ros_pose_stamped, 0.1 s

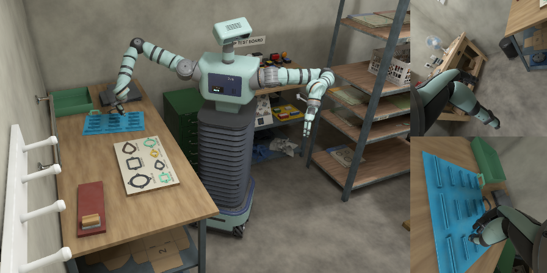R 238 -575 96, -10 24 -97, -56 -82 -14, 12, tips 12 27 105, 18 52 105, 3 52 105. L 322 458 224, 0 0 -100, -100 0 0, 81, tips 13 10 103, 18 -89 104, 3 -89 105. Base. Camera 1857 388 1126, -81 -23 -54, -28 96 1
right_pose: {position: {x: 0.2385, y: -0.5749, z: 0.0962}, orientation: {x: -0.949, y: 0.287, z: 0.082, w: 0.100}}
right_gripper: {position: 0.0118}
right_thumb: {thumb_x: 0.0124, thumb_y: 0.0274, thumb_z: 0.1050}
right_index: {index_x: 0.0176, index_y: 0.0518, index_z: 0.1054}
right_middle: {middle_x: 0.0034, middle_y: 0.0518, middle_z: 0.1053}
left_pose: {position: {x: 0.3221, y: 0.4582, z: 0.2236}, orientation: {x: 0.707, y: -0.708, z: -0.001, w: 0.000}}
left_gripper: {position: 0.0806}
left_thumb: {thumb_x: 0.0127, thumb_y: 0.0103, thumb_z: 0.1033}
left_index: {index_x: 0.0178, index_y: -0.0890, index_z: 0.1043}
left_middle: {middle_x: 0.0034, middle_y: -0.0895, middle_z: 0.1053}
base: {forward: 0.0000, left: 0.0000, turn_left: 0.000}

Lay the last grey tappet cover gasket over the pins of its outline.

right_pose: {position: {x: 0.1944, y: -0.6199, z: 0.0974}, orientation: {x: -0.918, y: 0.391, z: 0.064, w: 0.038}}
right_gripper: {position: 0.0119}
right_thumb: {thumb_x: 0.0124, thumb_y: 0.0275, thumb_z: 0.1050}
right_middle: {middle_x: 0.0034, middle_y: 0.0520, middle_z: 0.1054}
left_pose: {position: {x: 0.3222, y: 0.4582, z: 0.2236}, orientation: {x: 0.707, y: -0.708, z: -0.001, w: 0.001}}
base: {forward: -0.0001, left: -0.0001, turn_left: 0.000}
